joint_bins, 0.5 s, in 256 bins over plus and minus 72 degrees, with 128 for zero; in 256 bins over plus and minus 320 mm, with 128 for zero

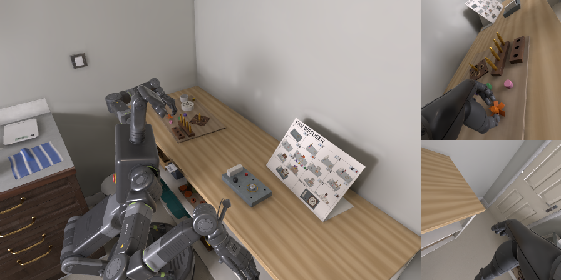R joints 119 112 -73 114 -109 97 -141, 299 -602 184, 0 0 -100, 70 -72 0, 96, tips 15 -12 123, 21 106 124, 4 106 125, -13 107 122, -28 104 102. L joints 104 112 -92 80 124 -78 -72, 279 639 37, 0 0 -100, -81 59 0, 28, tips 15 -25 124, 24 -69 125, 7 -68 125, -10 -40 66, -22 -39 60. Torso joints 165. Base. Camera 90 -1040 1033, 22 78 -59, 96 -28 -1

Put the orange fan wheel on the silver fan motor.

128 128 128 128 128 128 128 255 128 128 128 128 128 128 128 128 128 128 128 128 128 128 128 128 128 128 128 128 128 128 37 128 126 128 128 130 128 128 131 128 128 128 128 128 128 128 128 128 128 128
